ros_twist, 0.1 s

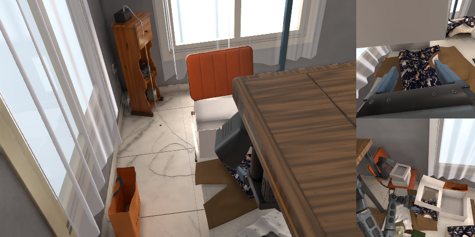R 679 143 851, 90 12 -41, 13 -99 0, 94. Camera -5 376 1600, 81 0 -59, -7 -99 -10

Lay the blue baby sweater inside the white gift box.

twist: {linear: {x: 0.034, y: 0.040, z: -0.013}, angular: {x: 0.00, y: 0.00, z: 0.00}}
gripper: {position: 0.094}
